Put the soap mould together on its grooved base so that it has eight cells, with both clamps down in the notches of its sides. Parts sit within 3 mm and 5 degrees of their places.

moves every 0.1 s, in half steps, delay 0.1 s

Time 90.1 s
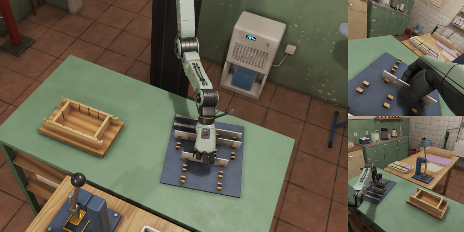C550 R561819460513599498483500401014t520539648i531572650m508572650r487549580e536771576

Rt500504500i500496500m500495500
Rt500503500i500496500m500495500
Rt500503500i500496500m500495500
Rt500503500i500496500m500495500
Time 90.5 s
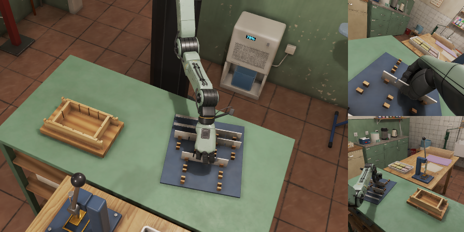C550 R561819460513599498483500401004t520544648i531568650m508566650r487549580e536771576

Rt500499500i500495500m500500499
Rt500503499i500499499m500498498r500500499
Rt500507498i499498499m499496498r500500497
Rt501511497i499498498m499494498r500500496
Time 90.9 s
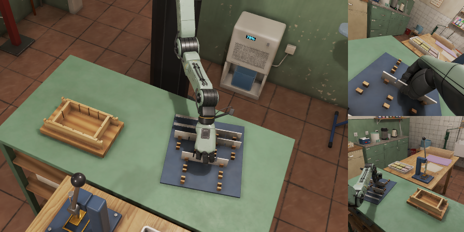C550 R561819460513599498483500401002t520544649i531564650m508565650r487549580e536771576

hold
R500494500i499496498m500494497r500500496
R500478500
R500460500r500500497
